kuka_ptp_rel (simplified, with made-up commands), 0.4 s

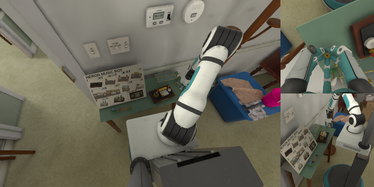R joints 41 50 104 0 26 -61, 442 -330 50, 0 0 -100, 94 33 0, 16, tips 0 -16 146, 15 -5 145, 10 13 145, -10 13 145, -15 -5 146. Torso joints 767. Camera 5 171 915, 46 -10 -88, -21 -98 0

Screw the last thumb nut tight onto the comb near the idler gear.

PTP_REL {A1 -2.86, A2 -4.71, A3 6.83, A4 -0.36, A5 -2.26, A6 -25.90}
GRIP(2.1)
